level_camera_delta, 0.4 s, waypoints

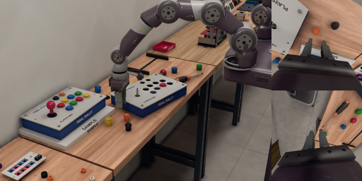R 402 665 1925, 0 100 0, -100 0 1, 20. L -71 800 1494, 1 100 1, -33 1 -94, 32. Base. Camera 893, 0 44 90, 100 1 0

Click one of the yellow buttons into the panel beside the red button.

R499500500500500500500 L448531467500473501500 B500500500
